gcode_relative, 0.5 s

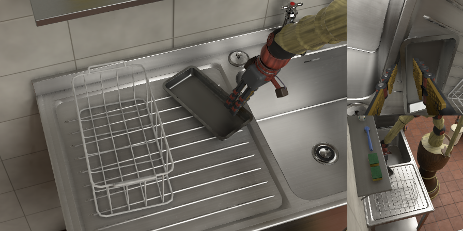R 658 146 37, 15 29 -95, -38 90 22, 36. Camera -269 656 1350, 57 -19 -80, -31 -95 1

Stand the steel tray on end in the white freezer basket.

G91 G1 X0.5 Y-0.1 Z-0.7 A0.4 B0.1 C0.0 S0.5
